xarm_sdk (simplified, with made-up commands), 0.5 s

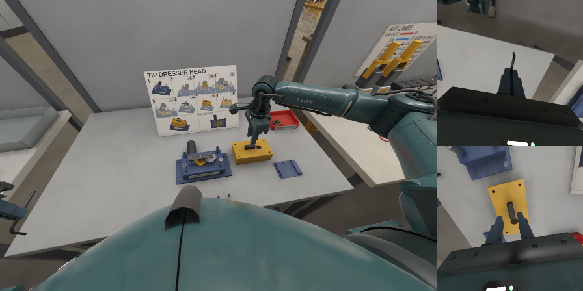R 476 -212 971, 0 1 -100, 100 0 0, 31. L 276 422 1048, 0 0 -100, -1 100 0, 4. Base. Head -10 50. Camera 105 -13 1398, 63 -11 -77, -17 -99 0
right.set_servo_cartesian([475.6, -212.1, 970.9, 179.8, -0.6, 90.2])
right.set_gripper_position(236)
left.set_servo_cartesian([276.4, 422.4, 1047.9, -179.7, -0.2, -179.7])
left.set_gripper_position(29)
base.move(0.0, 0.0, 0.0)
head.move(-9.9, 50.0)

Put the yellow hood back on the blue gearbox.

right.set_servo_cartesian([478.5, -229.3, 950.9, 179.6, -0.1, 90.3])
left.set_servo_cartesian([276.7, 422.7, 1048.2, -179.8, -0.2, -179.7])
left.set_gripper_position(2)
base.move(0.1, 0.1, 0.0)
head.move(-10.0, 50.0)
